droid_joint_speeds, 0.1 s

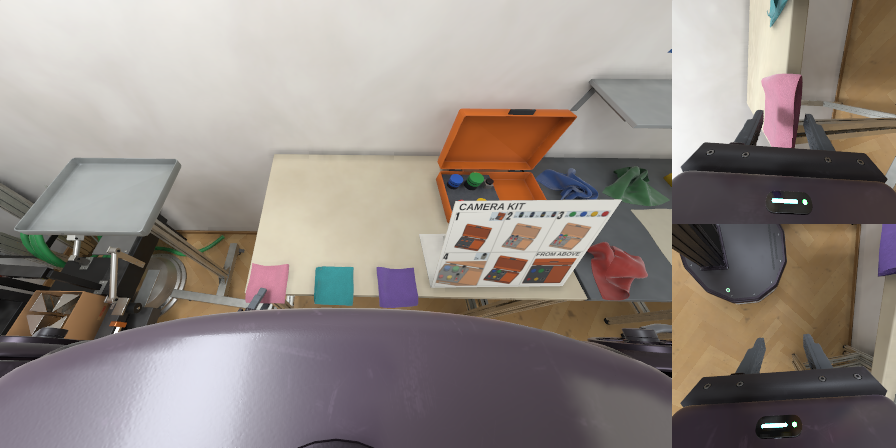R joints 9 90 -105 119 19 -19 -8, 102 -337 -9, 20 15 -97, 98 -2 20, 55. L joints -4 53 -96 90 74 2 -36, 264 224 2, 90 -25 -35, -36 0 -93, 58. Torso joints 834. Base. Head 0 60. Camera 118 -1 728, 50 0 -87, 0 -100 0

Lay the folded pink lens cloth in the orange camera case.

[0.00, 0.00, 0.00, 0.00, 0.00, 0.00, 0.00, 0.50, -0.10, 0.01, 0.19, 0.04, -0.12, 0.04, -0.05, 0.55, 0.001, 0.000, 0.000, 0.00, 0.00, 0.00]
